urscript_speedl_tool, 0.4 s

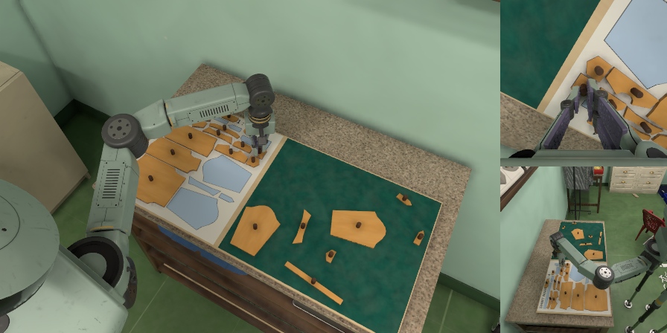R 11 1003 732, 0 100 0, -100 0 -8, 11. Base. Camera 1042, -1 84 55, 100 2 0

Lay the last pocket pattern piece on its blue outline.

speedl(in_tool([0.000, 0.000, 0.002, 0.00, 0.00, 0.00]), a=5)
rq_move(196)
set_base([0.000, 0.000, 0.000])
